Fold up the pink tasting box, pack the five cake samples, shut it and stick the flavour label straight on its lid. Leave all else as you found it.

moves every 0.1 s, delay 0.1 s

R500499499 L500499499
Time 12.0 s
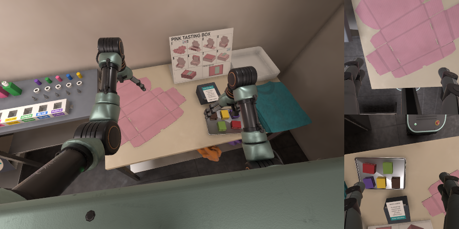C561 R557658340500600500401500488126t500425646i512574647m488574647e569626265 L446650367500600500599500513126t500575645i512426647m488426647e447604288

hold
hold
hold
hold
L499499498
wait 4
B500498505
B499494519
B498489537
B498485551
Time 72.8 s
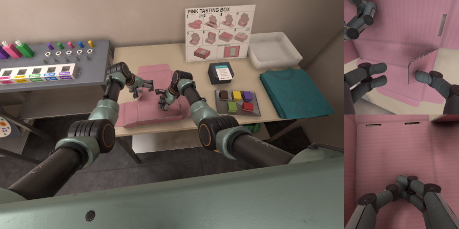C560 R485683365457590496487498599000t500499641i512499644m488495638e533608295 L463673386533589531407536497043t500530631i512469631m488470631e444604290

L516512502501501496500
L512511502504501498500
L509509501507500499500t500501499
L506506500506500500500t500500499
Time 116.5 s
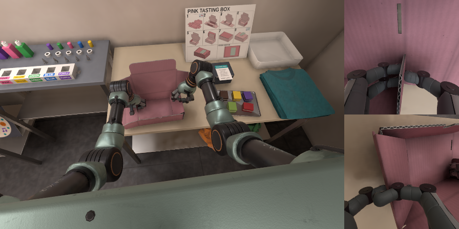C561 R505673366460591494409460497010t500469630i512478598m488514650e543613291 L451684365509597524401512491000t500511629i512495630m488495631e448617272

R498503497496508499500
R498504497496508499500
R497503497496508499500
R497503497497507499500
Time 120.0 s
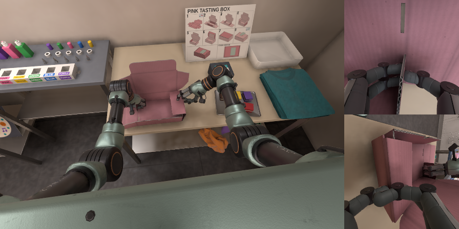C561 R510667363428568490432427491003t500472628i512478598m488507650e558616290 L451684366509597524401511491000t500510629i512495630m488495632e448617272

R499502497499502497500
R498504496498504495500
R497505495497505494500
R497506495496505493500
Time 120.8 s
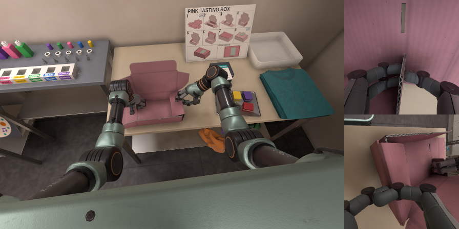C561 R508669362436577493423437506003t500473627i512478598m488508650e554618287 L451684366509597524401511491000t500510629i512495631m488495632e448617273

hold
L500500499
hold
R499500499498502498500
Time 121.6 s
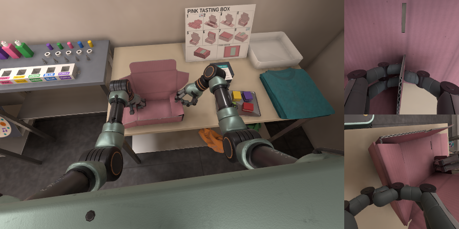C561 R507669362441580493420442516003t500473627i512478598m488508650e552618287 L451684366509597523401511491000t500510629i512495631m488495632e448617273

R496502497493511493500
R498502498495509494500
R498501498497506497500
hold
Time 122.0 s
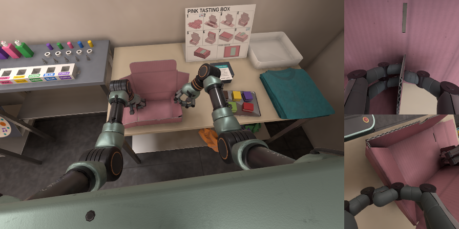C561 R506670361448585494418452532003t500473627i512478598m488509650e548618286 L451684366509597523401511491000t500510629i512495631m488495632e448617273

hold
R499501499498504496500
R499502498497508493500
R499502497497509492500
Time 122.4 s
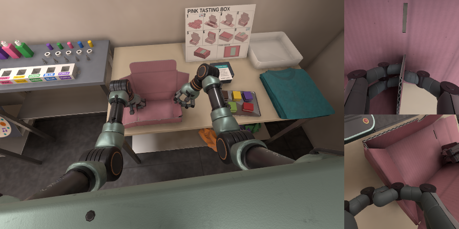C561 R506671361450587494418456537004t500473627i512478598m488509650e547618286 L451684366509597523401511491000t500510629i512495631m488495632e448617273

R499503497496510491500
R499504498496511491500
R499504498496511492500m500493498
R499505498496512493500
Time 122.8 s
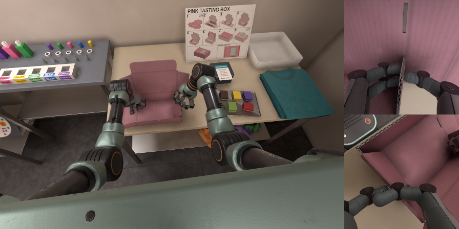C561 R506671361460592496420467550006t500472627i512478598m488511651e543618285 L451684366509597524401511491000t500510629i512495631m488495632e448617273

R499505499496512493500
R498506499495512493500m501490497
R498507499495512493500t500504499m502489496
R499507499497509495500
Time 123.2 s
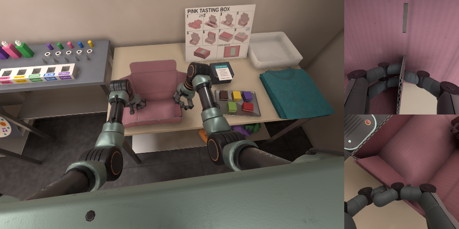C560 R506672362469595497426478563010t500469628i512478598m488513651e540617285 L451684366509597524401511491000t500510629i512495631m488495632e448617273

hold
hold
R499505498501497502500
R499504497504491504500
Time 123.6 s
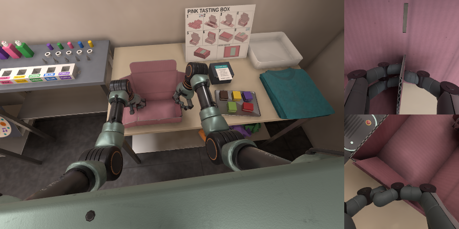C560 R506672362470595496426479564010t500468628i512478598m488513651e539616286 L451684366509597524401511491000t500510629i512495631m488495632e448617274

R499502497505487504500
R499501498506485505500
R499499498506484505500
R499498498506484505500
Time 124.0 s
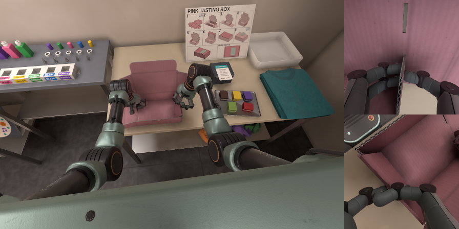C561 R506672361464593497416470546006t500471627i512478598m488510650e541617284 L451684366509597523401511491000t500510629i512495631m488495632e448617273

R499499498506483505500
R499500499507483505500
R499500499508483505500m499495498
R499500499507484504500m499496499
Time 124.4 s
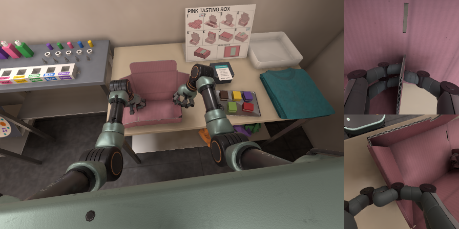C561 R505672360459591496411460521003t500472627i512478598m488506649e543618284 L451684366509597523401511491000t500510629i512495631m488495632e448617273

R500501499506486503500m499497499
R499502500505489503500m499498499
R499505499503493502500
R499506499
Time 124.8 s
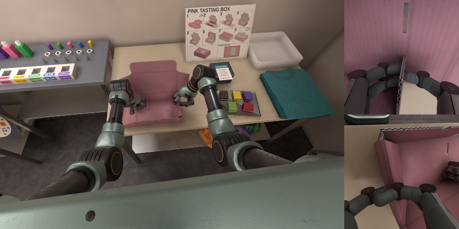C561 R505672361455589496411455500001t500473627i512478597m488505649e544618284 L451684366509597523401511491000t500510629i512495631m488495632e448617273

R500508499
R500510499i500499501
R500510499i500498502
R500510499i500496503
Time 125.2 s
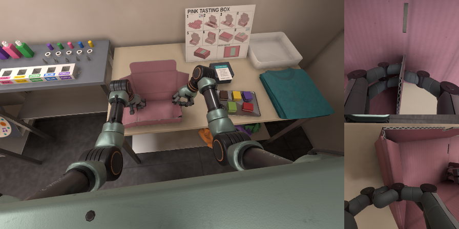C560 R505673362455589496411455499002t500473626i512479596m488506648e545618286 L452684366509597524401511491000t500510629i512495631m488495632e448617274

hold
Ri500495502
hold
Lt500490493i500506497m500509494
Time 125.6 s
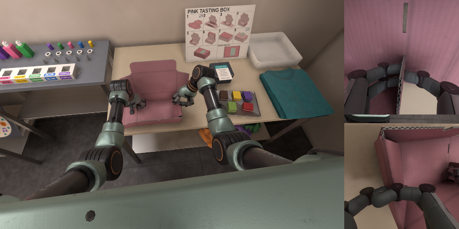C560 R505673362456590496410456499002t500472627i512477597m488506648e544618286 L452684367509597524401511491000t500510629i512495631m488495632e448616274

hold
hold
R501512499500500499500
R500514498500500497500
R500515498500500496500
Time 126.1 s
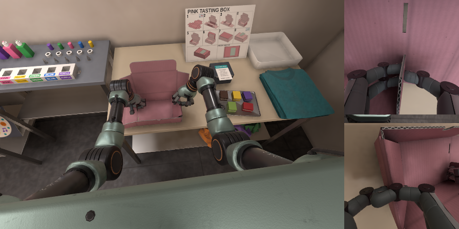C560 R505673362458591497409458499002t500472627i512476596m488506648e544618286 L452684367509597524401511491000t500510629i512495631m488495632e448616275

R500516498500500495500
R500518497500500495500
R500519497500500495500
R501520497499500495500i500503503
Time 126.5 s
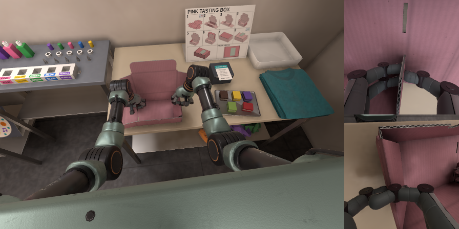C560 R505674362466594498406466498002t500471627i512475594m488506648e540617286 L452684367509597524401511491000t500510629i512495631m488495632e448616275

R501521496499499496500i500505507
R501520496499499498500i500507512
Ri500507515
Ri500507515
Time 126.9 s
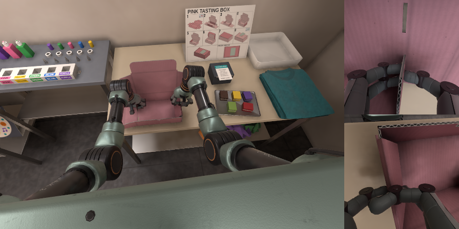C560 R505675362473596498404473498003t500471627i512479590m488505648e537616286 L452684367509597524401511491000t500510629i512495631m488495632e448616275

hold
Ri500503511
hold
hold
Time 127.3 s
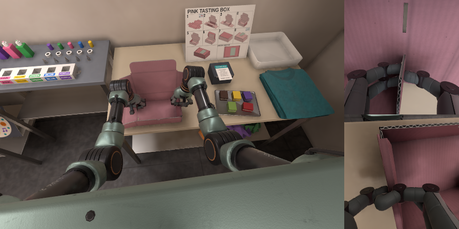C560 R505676362472596497404472498004t500472627i512482593m488504648e537616286 L451684366509597524401511491000t500510629i512495631m488495632e448617274

R500513497499504501500
R500511497497509500500
R500510497496513499500
R500509497495514499500
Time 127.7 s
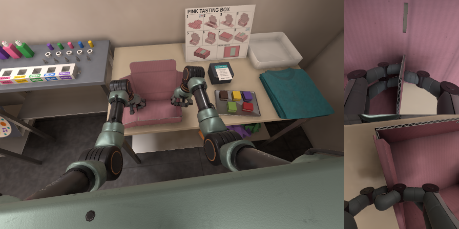C560 R505676362473596498404473506004t500472627i512482593m488504648e537616286 L451684366509597523401511491000t500510629i512495631m488495632e448616274

R499507497495515499500
R499506497496515499500
R500505497496514499500i500494501
R500505497496514499500i500492498m500498499
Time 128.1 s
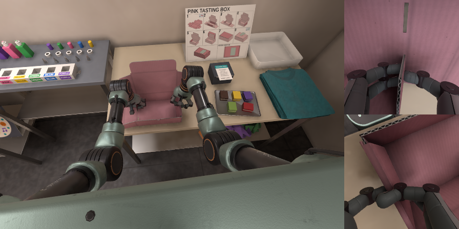C560 R505676362475597498407476527005t500472628i512482596m488506648e537616285 L451684366509597523401511491000t500510629i512495631m488495632e448617273

R500504498496515499500i500492498m500497499
R501504497496515499500i500492498
R501504497496515499500i500493498m501498499
R502504498496515499500i500494500m501498499
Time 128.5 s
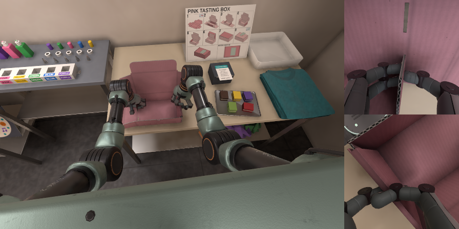C561 R505675362477597497413481545006t500469629i512477596m488506649e536616285 L452684366509597523401511491000t500510629i512495631m488495632e448617273

R502503498496516500500
R502503498497516500500i500504502
R502503498498512500500i500508501m500495498
R501503498499507500500i500509502m500493498
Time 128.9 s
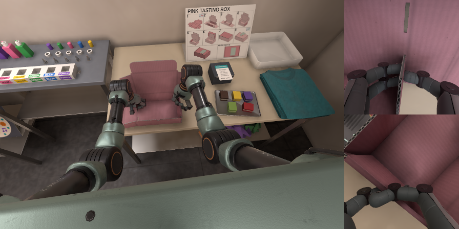C561 R506675362478598497423484562008t500468629i512476596m488509649e536615286 L452684366509597524401511491000t500510629i512495631m488495632e448617273

Ri500508502
Ri500505504m500492497
Ri500501505
Rt500504499i500495502
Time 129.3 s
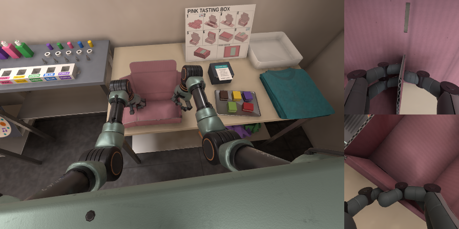C561 R506676362478598498425485564010t500470628i512484597m488509649e536616285 L451684366509597523401511491000t500510629i512495631m488495632e448617273

R499502499
R499505499499502500500i500492498
R499508498499503500500i500492498
R500510498i500492498m500495498
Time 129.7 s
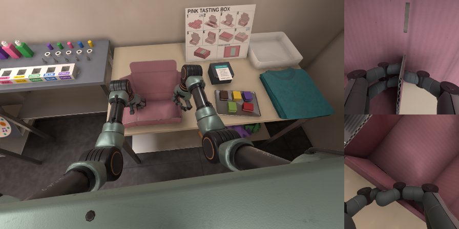C561 R506676362478598497425485565009t500467628i512480598m488507649e536615286 L452684366509597524401511491000t500510629i512495631m488495632e448617273

R500513497500503501500i500492498m501497499
R501515496i500492498m500495498
R501516496i500493498
R501516495500502502500
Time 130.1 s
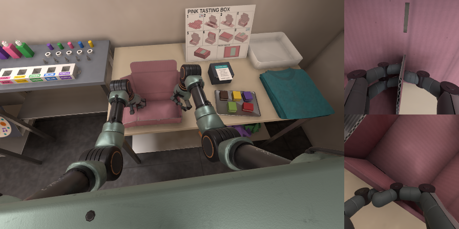C560 R506676363480598498426486566010t500465628i512477597m488506648e536614288 L452684366509597524401511491000t500510629i512495631m488495632e448617274

hold
hold
R502512494500501504500
R502508494500501506500
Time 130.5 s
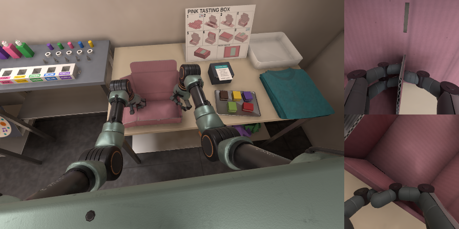C560 R506676364480598497426487567010t500464628i512476596m488505648e536614288 L452684366509597524401511491000t500510629i512495631m488495632e448616274

R503505494500501507500
R503502494500501507500
R502500495500501508500
R503499497500500510500
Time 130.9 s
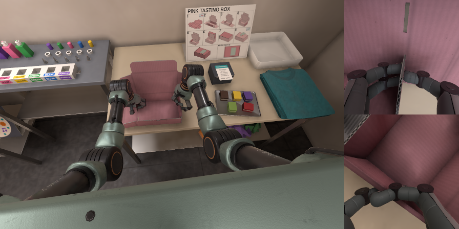C561 R506675362475597497427483566009t500464630i512475598m488505648e537615286 L452684366509597523401511491000t500510629i512495631m488494632e448617273

R503497498501499513500i500506500
R503497499501499515500i500509502
R503498499500499515500 Lt500491494m500510493
R502499500500498512500t500505498i500508502m499494498
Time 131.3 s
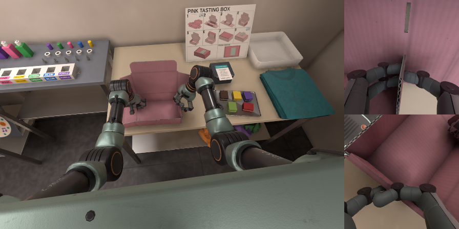C561 R506674361459591496429470564007t500469629i512480597m488506648e543617285 L452684366509597523401511491000t500510629i512495631m488495632e448617273

R501501500500499508500t500503499i500504501m499494497
R500505500t500502500i500499501m499494498
R499508499
R498510499i500492499
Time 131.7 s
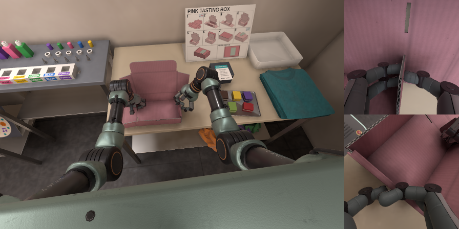C560 R506674362450587495431464563008t500470628i512484598m488506648e547618286 L451684366509597524401511491000t500510629i512495631m488495631e448617273

R498514499i500492499
R499516498
R499517497i500492498
Ri500492498
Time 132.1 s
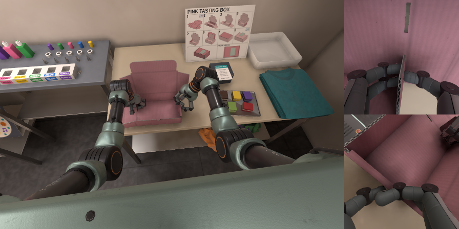C560 R506675363451587496431464562007t500467628i512480598m488504648e547617288 L451684367509597524401511491000t500510629i512495631m488495631e448617275

R500516496
hold
R500515495501500501500
R500511494504493499500
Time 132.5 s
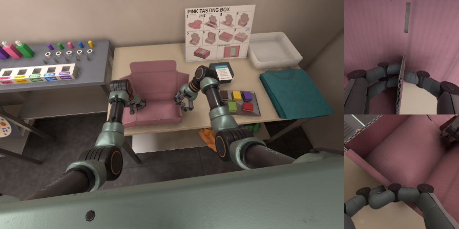C560 R506675364451587495431464562006t500467628i512475595m488503648e547617288 L451684366509597524401511491000t500510629i512495631m488495631e448616274

R500506493508486498500
R499501492510481497500i500505505
R499497491511480496500i500508506
R499494493512478496500i500508503
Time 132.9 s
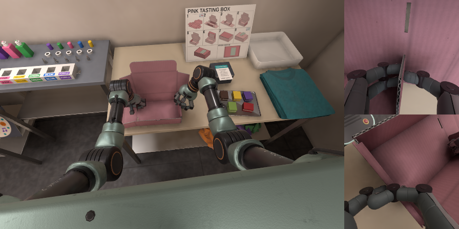C561 R506674361456590495418462542001t500471629i512475595m488503647e545617286 L451684366509597523401511491000t500510628i512495631m488495631e448617273

R499491496512477495500i500508504
R499487497509480495500i500501501
R499483497506486496500i500498500
R500503500499504501500i500496499 L500499499500500500500
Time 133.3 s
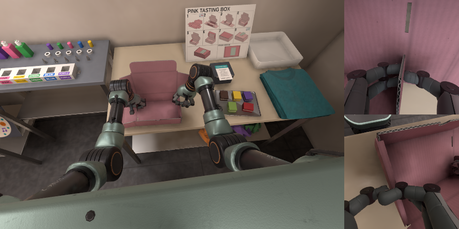C561 R506670360463593496407464510003t500472628i512483599m488501647e542618283 L451684366509597523401511491000t500510628i512495631m488495631e448617273

hold
Ri500498499
hold
hold
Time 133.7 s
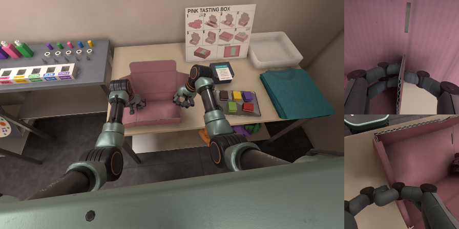C561 R506672360462592497409463517001t500472628i512479598m488501647e542618283 L451684365509597523401511491000t500510628i512495631m488495631e448617272

R498480497500499500500
R495464496500500499500
R490469498496510500500 Lt500491495i500507496m500509494
R486484499490521501500
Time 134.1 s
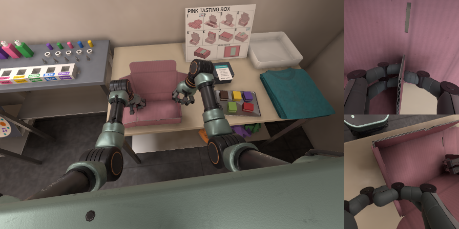C561 R504663359462592497409463518001t500472628i512479598m488501647e540618283 L451684365509597523401511491000t500510628i512495631m488495631e448617273

R482492501487528502500
R482496501487529502500
R488497501492520502500
R495498500497508501500
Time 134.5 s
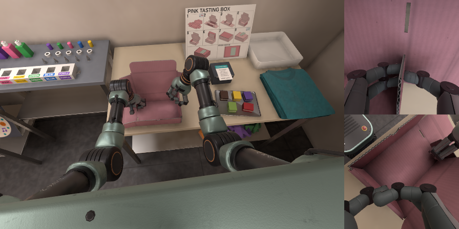C561 R497660360458591496424468557001t500472628i512479598m488501647e537616284 L452684365509597523401511491000t500510629i512495631m488495631e448617273

hold
hold
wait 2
R501499498
R502499498
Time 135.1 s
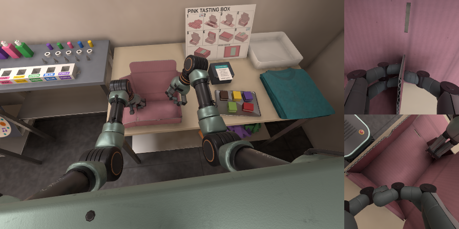C561 R497660360458591496426468559001t500472628i512479598m488501647e536616284 L452684365509597523401511491000t500510629i512495631m488495631e448617273

hold
hold
hold
R497499499493513501500t500481515i500520539m500503500
R494499498485527503500t500474517i500534549
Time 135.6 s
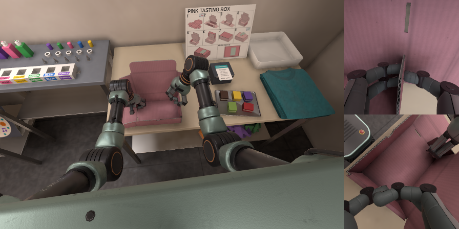C561 R497660360458591496426468559001t500472628i512479598m488501647e537616284 L451684365509597523401511491000t500510629i512495631m488495631e448617273

R493499497482534504500
R493500496482533504500t500486505i500521518
R493503496483530503500t500491501i500504505
R492507497485527503500t500493500i500497501
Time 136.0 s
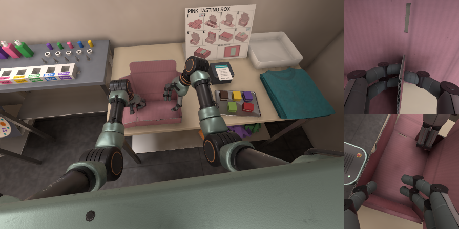C561 R494660359452587495460483590043t500446645i512510646m488504647e537617284 L451684365509597523401511491000t500510629i512495631m488495631e448617273

R491514498489521502500t500497500i500495500
R490520497492515502500t500504500i500495500
R490528497496508501500t500510500
R490533498499503500500t500511500
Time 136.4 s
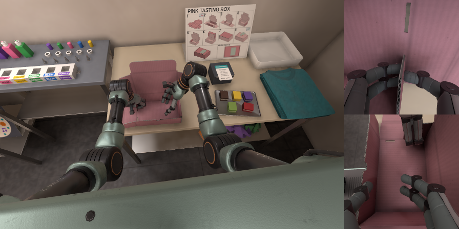C561 R490666358447585496490499600047t500441646i512506647m488504647e537617283 L451684365509597523401511491000t500510629i512495631m488495631e448617273

R491533498500501500500t500510500
R493528498t500508500
R496521499t500506500
R499514499t500505500
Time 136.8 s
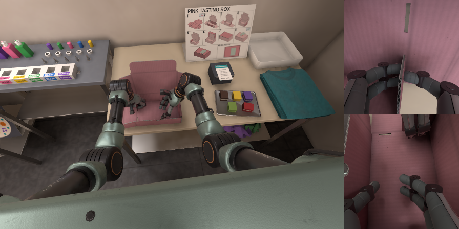C561 R487679358447585496493501600034t500453646i512504647m488504647e536616284 L452684365509597523401511491000t500510629i512495631m488495631e448617273

R501507499t500505500
Rt500505500
Rt500505500 Li500508495m500508495
Rt500505500
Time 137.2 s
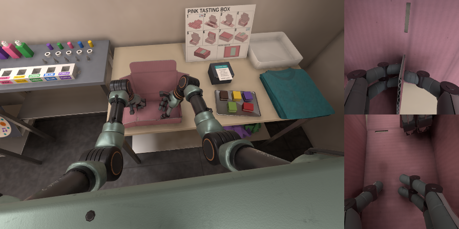C561 R486682359447584497493499600026t500459646i512504647m488500644e536616285 L452684366509597523401511491000t500510629i512495631m488495631e448617273

Rt500505500
Rt500505500
R502508496t500505500
R502510496t500505500
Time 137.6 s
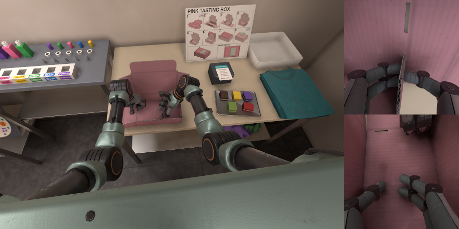C561 R486682359447584497493499600021t500465646i512504647m488500644e536616285 L452684366509597523401511491000t500510629i512495631m488495631e448617273

R502511495t500505500
Rt500506500
Rt500506500
Rt500506500
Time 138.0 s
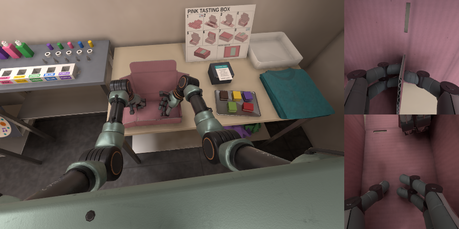C560 R486682360446584498494499600014t500470646i512504647m488498643e536615286 L452684366509597523401511491000t500510629i512495631m488495631e448617273

Rt500506500
R503512494t500506500
R503514494t500506500
R503515493t500506500
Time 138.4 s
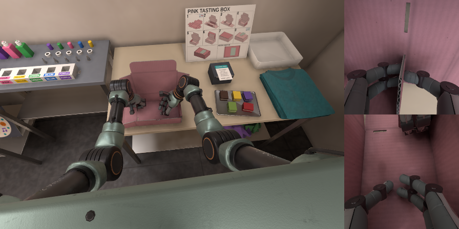C560 R485682360446584498494499600006t500478646i512504647m488498642e536615286 L451684366509597523401511491000t500510629i512495631m488495631e448617273

R503517492t500506500
R504518492t500506500 L500499500t500493496i500506497m500506497
R504519492t500506500 L499494500t500498499i500502499m500502499
R504520492t500507499 L498488499500501499500t500501500i500499500m500499500
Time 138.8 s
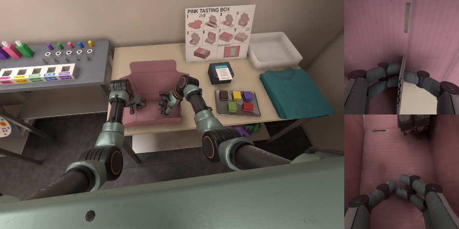C560 R485682361446584498493499600002t500482646i512504647m488497641e536615288 L451684366509597523401511491000t500510629i512495631m488495632e448616274

Rt500508499 L495478496500502497500t500502499i500498499m500498499
Rm500509505 L492468496500502495500t500503499i500496499m500497499
Rt500508499 L491466494499501495500t500504499i500495500m500496499
Rt500508499m500509505 L491470494498498495500t500512501i500486501m500485499
